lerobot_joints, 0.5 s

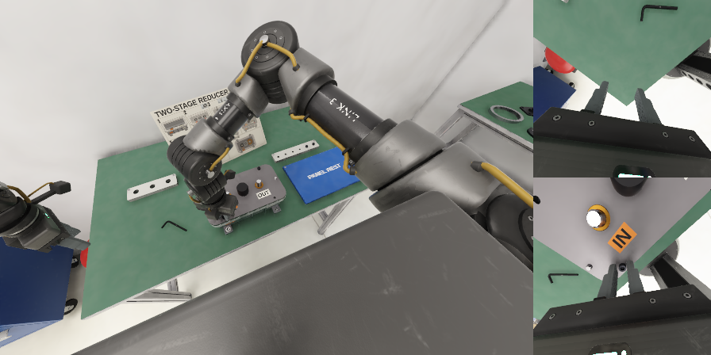R joints 99 -8 -118 108 -59 0 58, 385 17 110, 1 0 -100, -56 -83 -1, 18. L joints 114 56 -123 122 -72 5 95, 430 380 192, 0 -1 -100, -85 -53 0, 48. Torso joints 803. Base. Camera 117 -27 668, 53 -22 -82, -38 -92 0
{"right_j1.pos": 99.4, "right_j2.pos": -8.4, "right_j3.pos": -118.2, "right_j4.pos": 108.4, "right_j5.pos": -59.1, "right_j6.pos": -0.4, "right_j7.pos": 58.4, "right_grip.pos": 16, "left_j1.pos": 113.6, "left_j2.pos": 55.8, "left_j3.pos": -123.0, "left_j4.pos": 121.7, "left_j5.pos": -71.8, "left_j6.pos": 4.5, "left_j7.pos": 94.8, "left_grip.pos": 43, "t1.pos": 803.3, "forward.pos": 0.0, "left.pos": 0.0, "turn_left.pos": 0.0}

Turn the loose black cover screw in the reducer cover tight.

{"right_j1.pos": 103.3, "right_j2.pos": -10.2, "right_j3.pos": -122.8, "right_j4.pos": 109.1, "right_j5.pos": -52.6, "right_j6.pos": 1.7, "right_j7.pos": -7.6, "right_grip.pos": 16, "left_j1.pos": 113.9, "left_j2.pos": 55.8, "left_j3.pos": -123.0, "left_j4.pos": 121.7, "left_j5.pos": -72.0, "left_j6.pos": 4.8, "left_j7.pos": 94.9, "left_grip.pos": 43, "t1.pos": 801.0, "forward.pos": 0.0, "left.pos": 0.0, "turn_left.pos": 0.0}
